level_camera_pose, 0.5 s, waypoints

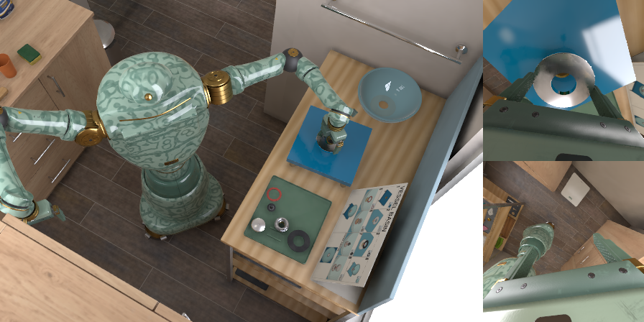R -604 1434 437, 0 100 0, -93 0 -37, 110. L 385 1653 862, 0 100 0, 35 0 -94, 108. Base. Camera 1808, 2 91 42, 100 -2 0
R349859359500600500407500463110 L596913465500600500535500406108 B500500500

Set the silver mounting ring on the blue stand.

L598915468500600500535500406095
